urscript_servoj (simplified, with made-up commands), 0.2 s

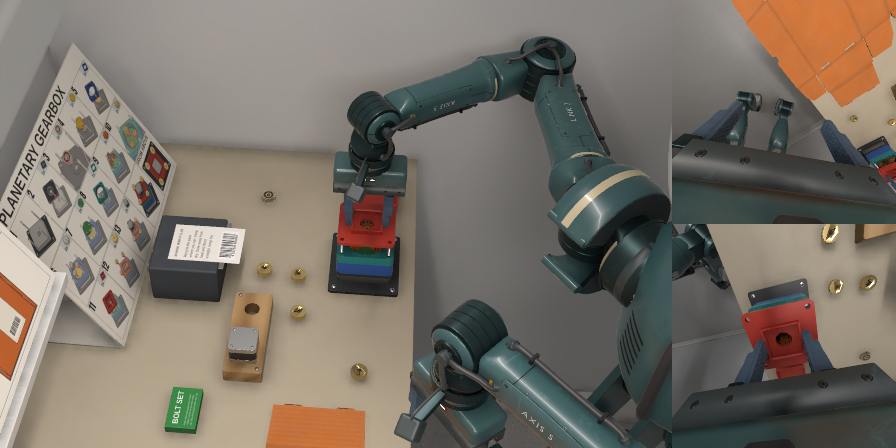R joints 84 121 -81 118 -85 92 -56, 206 -537 114, 0 0 -100, 80 -59 0, 48. L joints 113 1 -88 79 112 -96 79, 410 -73 246, 0 0 -100, 0 -100 0, 110. Torso joints 319. Base. Camera 877 372 1268, -39 -58 -72, -84 54 2
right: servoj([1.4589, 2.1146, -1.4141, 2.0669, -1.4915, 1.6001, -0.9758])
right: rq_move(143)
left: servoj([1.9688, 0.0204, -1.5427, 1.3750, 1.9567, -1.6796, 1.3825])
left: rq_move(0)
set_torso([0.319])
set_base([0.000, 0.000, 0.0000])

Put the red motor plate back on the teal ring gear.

right: servoj([1.4549, 2.1153, -1.4291, 2.0685, -1.4986, 1.5829, -0.9760])
right: rq_move(166)
set_base([0.000, 0.000, 0.0001])
